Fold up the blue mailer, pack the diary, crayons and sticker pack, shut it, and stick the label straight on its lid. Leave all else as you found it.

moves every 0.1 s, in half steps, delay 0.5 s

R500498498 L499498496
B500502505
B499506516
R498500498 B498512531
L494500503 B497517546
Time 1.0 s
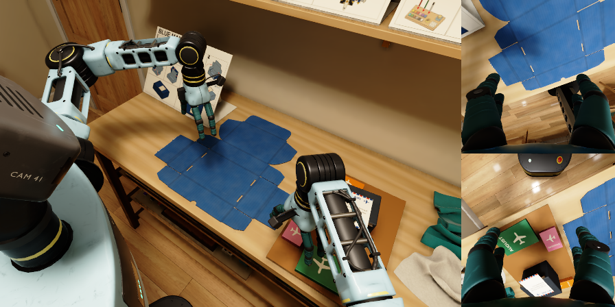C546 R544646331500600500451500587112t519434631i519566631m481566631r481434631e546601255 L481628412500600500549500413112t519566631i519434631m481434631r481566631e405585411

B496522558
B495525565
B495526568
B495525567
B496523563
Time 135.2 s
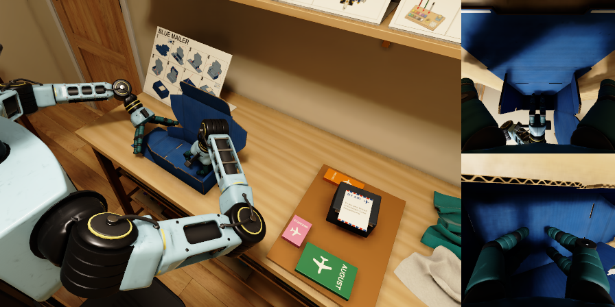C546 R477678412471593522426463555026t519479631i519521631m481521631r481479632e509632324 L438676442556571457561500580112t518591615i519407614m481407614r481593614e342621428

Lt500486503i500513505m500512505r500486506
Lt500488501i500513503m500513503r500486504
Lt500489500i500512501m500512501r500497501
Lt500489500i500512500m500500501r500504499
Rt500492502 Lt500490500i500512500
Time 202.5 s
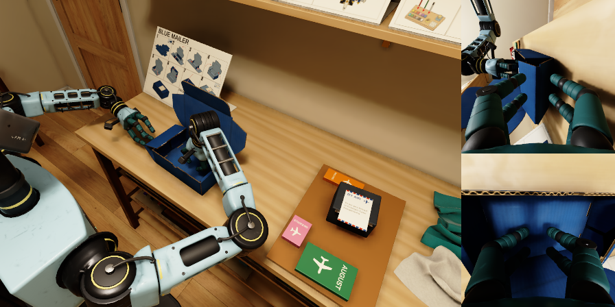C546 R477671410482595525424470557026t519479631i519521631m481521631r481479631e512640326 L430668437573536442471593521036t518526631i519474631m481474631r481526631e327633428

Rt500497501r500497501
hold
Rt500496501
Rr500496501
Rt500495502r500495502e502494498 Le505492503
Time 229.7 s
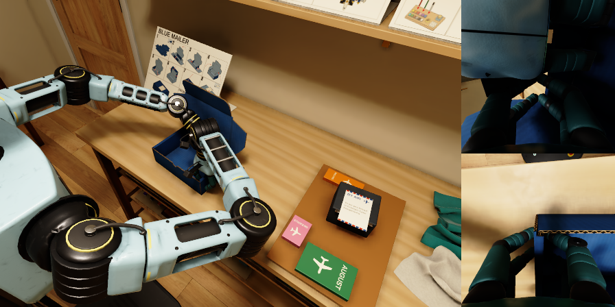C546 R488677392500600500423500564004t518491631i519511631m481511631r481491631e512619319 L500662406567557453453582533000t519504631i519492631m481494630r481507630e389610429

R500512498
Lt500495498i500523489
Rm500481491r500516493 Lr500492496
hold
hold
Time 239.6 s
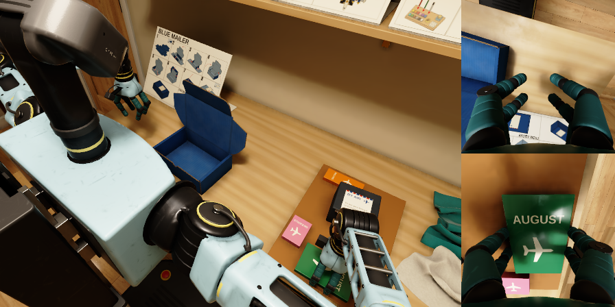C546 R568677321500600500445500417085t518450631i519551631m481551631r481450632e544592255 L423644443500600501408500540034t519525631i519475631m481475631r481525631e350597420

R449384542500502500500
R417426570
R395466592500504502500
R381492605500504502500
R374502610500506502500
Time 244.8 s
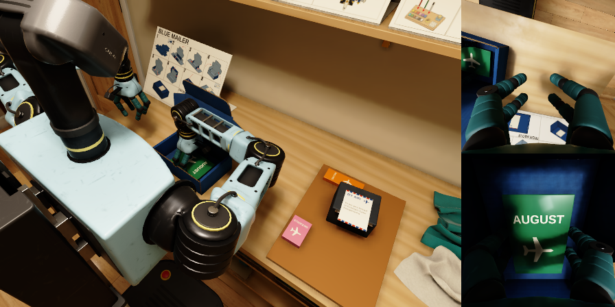C546 R472680417501600500436500423087t518449631i519552631m481552631r481449632e524620361 L423644443500600501408500540034t519525631i519475631m481475631r481525631e350597420

hold
R502498498
R502496498
hold
R499490496
R499482496
R500464498
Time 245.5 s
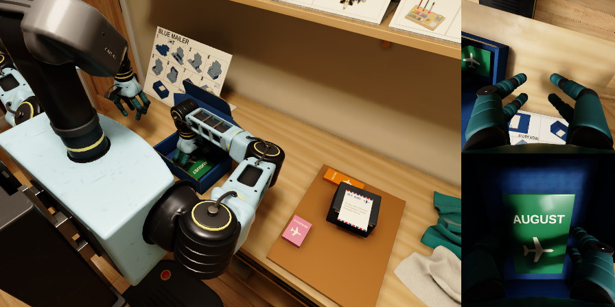C546 R472680417501600500436500423101t518442631i519558631m481558631r481442632e524620361 L423644443500600501408500540034t519525631i519475631m481475631r481525631e350597420

R502438498
R502412498
R500392498
R499404496
R499438496
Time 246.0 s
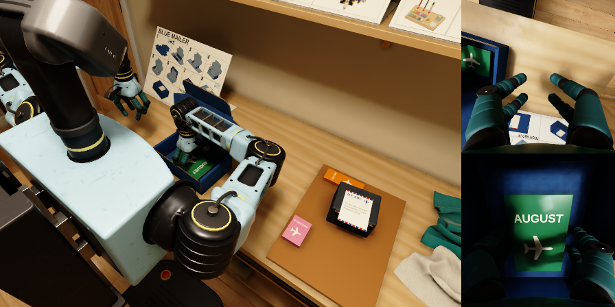C546 R472678417501600500436500423101t518442631i519558631m481558631r481442632e524619361 L423644443500600501408500540034t519525631i519475631m481475631r481525631e350597420

R499470496
hold
hold
hold
R537496457t500506500i500494500m500494500r500505500
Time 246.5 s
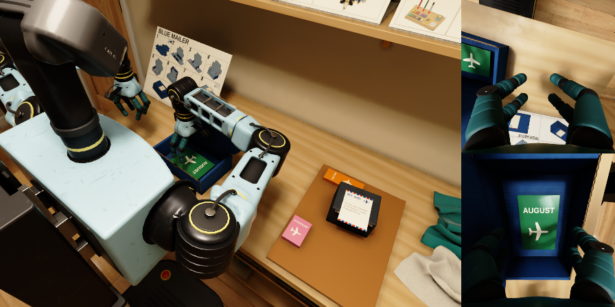C546 R472661417501600500436500423101t518442631i519558631m481558631r481442632e525612363 L423644443500600501408500540034t519525631i519475631m481475631r481525631e350597420

R574492415t500512500i500488500m500488500r500511500
R603488382t500511500i500488500m500488500
R613488370500498500500t500501500i500498500m500497500r500502500e618514391
R615488369498498500500t500506500i500490500m500490500r500509500
R617490373t500501500i500498500m500498500r500501500
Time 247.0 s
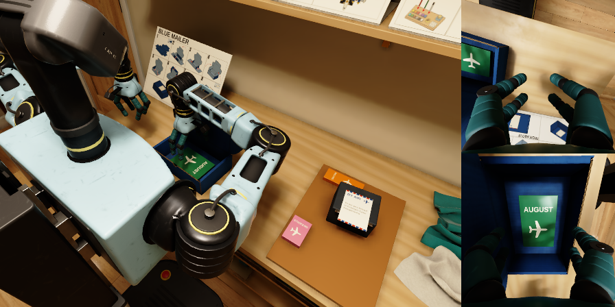C546 R472658417501600500436500423101t518442631i519558631m481558631r481442632e525610363 L423644443500600501408500540034t519525631i519475631m481475631r481525631e350597420

R625492382t500507500i500490500m500490500r500509500
R635496394t500499500i500500499m500501500r500499500
R647498412496498499500t500500499i500501500r500500499
R653498434t500499500
R658498473i500502500
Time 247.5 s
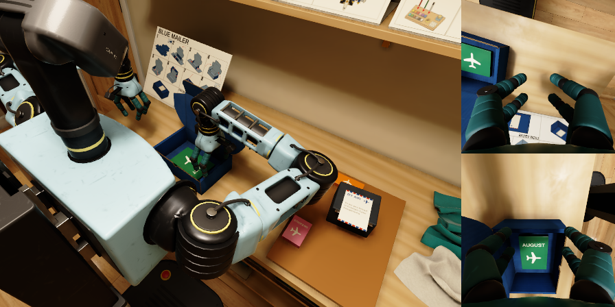C546 R491656396500600502436501423080t518452631i519548631m481547631r481452632e547613345 L423644443500600501408500540034t519525631i519475631m481475631r481525631e350597420

R659500512498498498500
R659500546
R658500563499498496500
R657498569499498494500
R655498571496498491500
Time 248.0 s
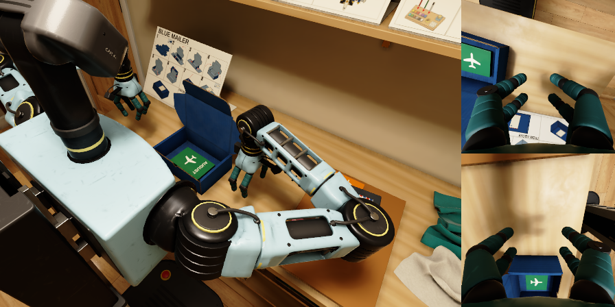C546 R522655375500600501437500422073t518455631i519544631m481544631r481455631e562611313 L423644443500600501408500540034t519525631i519475631m481475631r481525631e350597420

R653498572494498487500
R653500572491498481500
R652500574488498480500
R645500569488498480500
R602498547493498483500
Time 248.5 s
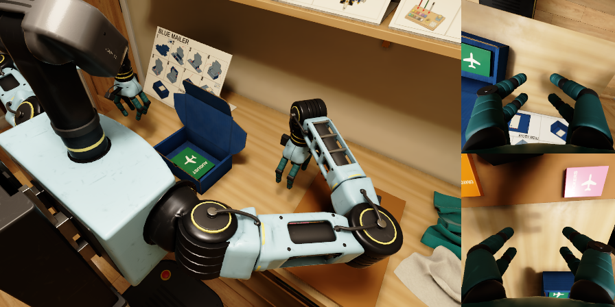C546 R555655385500600499438499421074t518455631i519545631m481545631r481455631e562608309 L423644443500600501408500540034t519525631i519475631m481475631r481525631e350597420

R555496521
hold
hold
hold
hold
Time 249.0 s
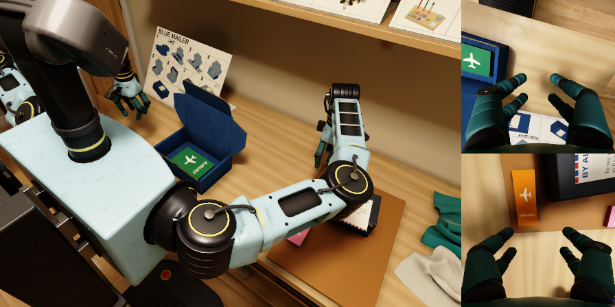C546 R586655401509599490439497420074t518455631i519545631m481545631r481455631e557605331 L423644443500600501408500540034t519525631i519475631m481475631r481525631e350597420

R503536495500500498500
R508572490499498496500
R514600485
R516604485
R514588487
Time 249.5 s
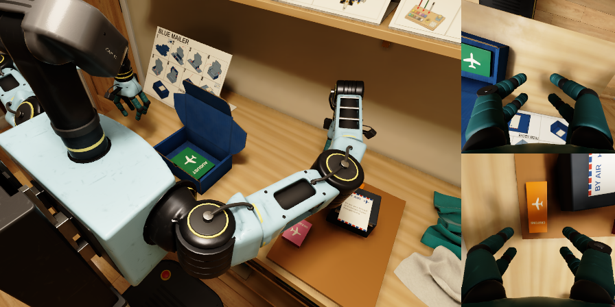C546 R590655402513599490440500420074t518455631i519545631m481545631r481455631e554603337 L423644443500600501408500540034t519525631i519475631m481475631r481525631e350597420

R510566490
R507538493
hold
hold
R499502496
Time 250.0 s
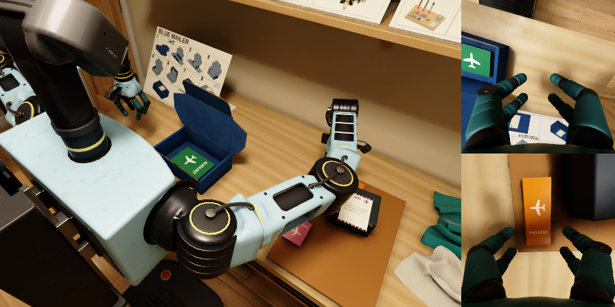C546 R593671401514598489440500420074t518455631i519545631m481545631r481455631e554609337 L423644443500600501408500540034t519525631i519475631m481475631r481525631e350597420

hold
hold
Rt500511500i500488500m500489500r500513500
Rm500488500
Rt500511500i500488500r500512500
Rt500507500i500490500m500488500
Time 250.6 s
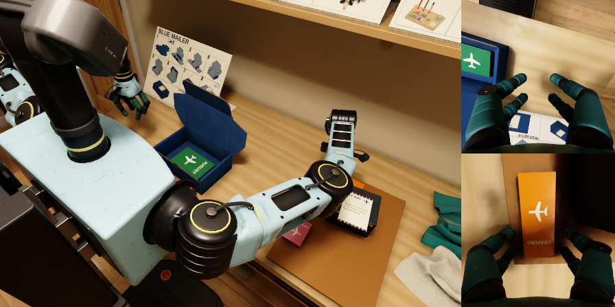C546 R594677400515598490441500420074t518455631i519545631m481545631r481455631e552612337 L423644443500600501408500540034t519525631i519475631m481475631r481525631e350597420

Rt500505500i500495500m500488500r500505500
Rt500501500i500499500m500488500r500505500
Rt500503499i500496499m500498500r500503500
Rt500508498i500487497m500491498r500509498
Rt500513497i500479495m500483497r500516496
Rt500513497i500476494m500480496r500519495
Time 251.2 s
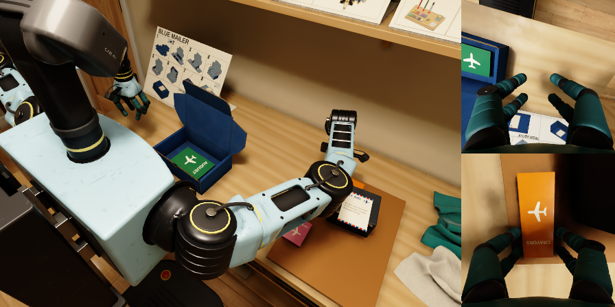C546 R594677400514598490441500420050t518467632i519533631m481539631r481467631e552612337 L422644443500600501408500540034t519525631i519475631m481475631r481525631e350597420

Rt500513497m500483497r500517496
hold
Ri500478494
hold
hold
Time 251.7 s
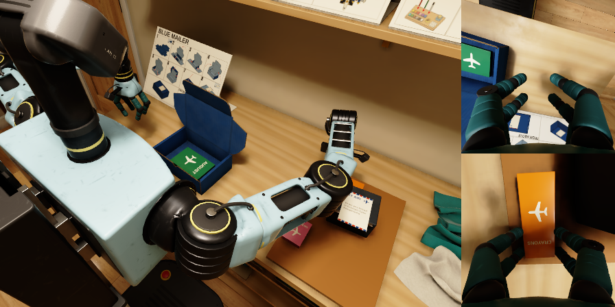C546 R594677400514598490441500419046t518470631i519532631m481535631r481471631e552612337 L423644443500600501408500540034t519525631i519475631m481475631r481525631e350597420

R498490498
R494472501
R487426506
R475384511
R449370501
R424384485
R393424460
R371464440498502502500
R357492426498504502500
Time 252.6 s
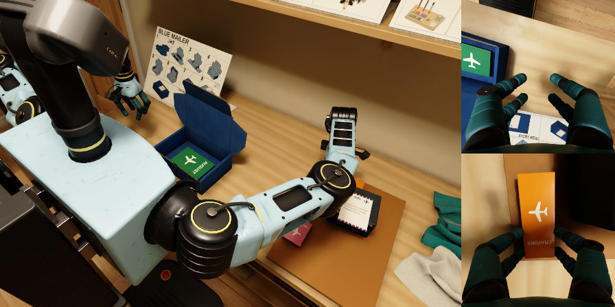C546 R594675400515598490441500419045t518471631i519531631m481533631r481472630e553611336 L423644443500600501408500540034t519525631i519475631m481475631r481525631e350597420

R350502422
R347506420
R347506420497504505500e509500460
R349506420e507488472
R348506424e503484493
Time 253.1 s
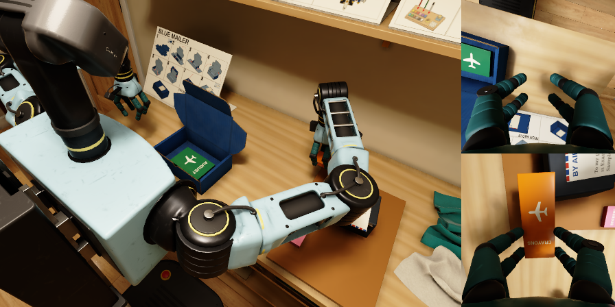C546 R580653398516598491441502420044t518471631i519531631m481533631r481472630e559605326 L423644443500600500408500540034t519525631i519475631m481475631r481525631e350597420

R345506441496504503500e498484523
R343506463e487482561
R344504504e470476605
R347502542498502502500e451472635
R353502573e431470649
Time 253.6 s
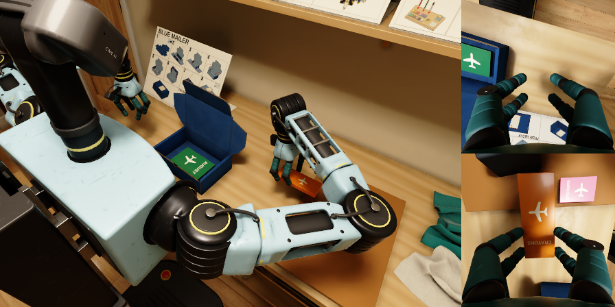C546 R545654381516598491439502421044t518471631i519531631m481533631r481472630e562606315 L423644443500600501408500540034t519525631i519475631m481475631r481525631e350597420

R360502590i500477493m500484497e413482646
R368506603500502502500e397492637
R376508612
R381510617i500478494
R384510621
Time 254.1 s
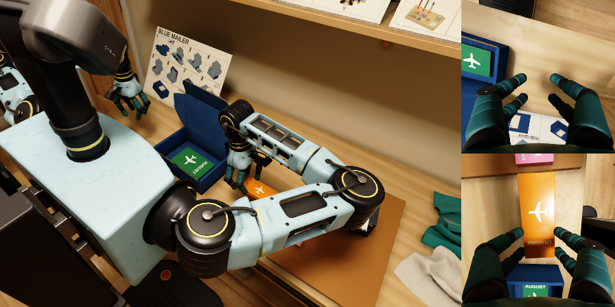C546 R517655376515598490437502422044t518471631i519531631m481533631r481472630e558602328 L423644443500600501408500540034t519525631i519475631m481475631r481525631e350596420

R384510623
R391510615
R421506579504502501500
R457504540
hold
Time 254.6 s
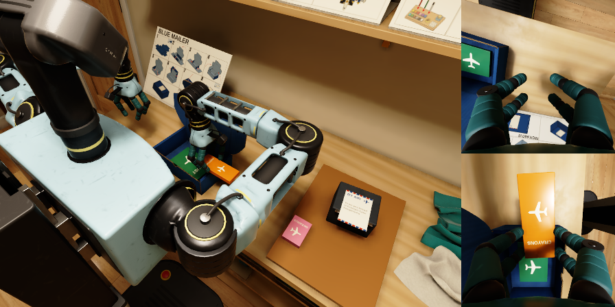C546 R487656399515598488436500423044t518471631i519531631m481533631r481472631e537600357 L422644443500600501408499540034t519525631i519475631m481475631r481525631e350597420

hold
hold
hold
R499526496502500502500
R499554496503500504500
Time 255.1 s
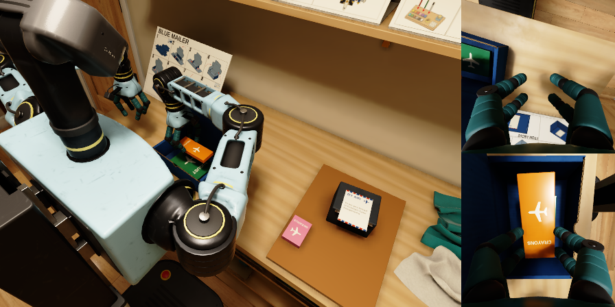C546 R468658420515598487436500424044t518471631i519531631m481533631r481472631e511601369 L422644443500600501408500540034t519525631i519475631m481475631r481525631e350597420

R501576496
R502580498
R499566496
R499546496
R499526496
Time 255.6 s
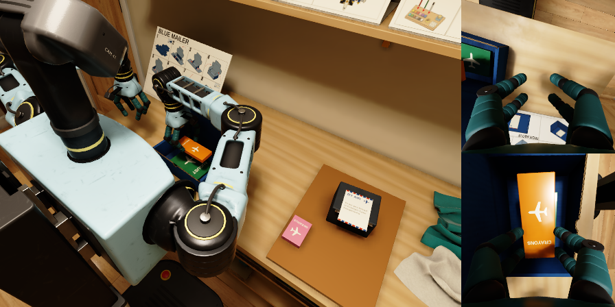C546 R467659421514598489436501424044t518471631i519531631m481533631r481472631e511601369 L422644443500600501408500540034t519525631i519475631m481475631r481525631e350597420

R502514498
hold
hold
hold
Rt500506499i500489498m500492499r500509498
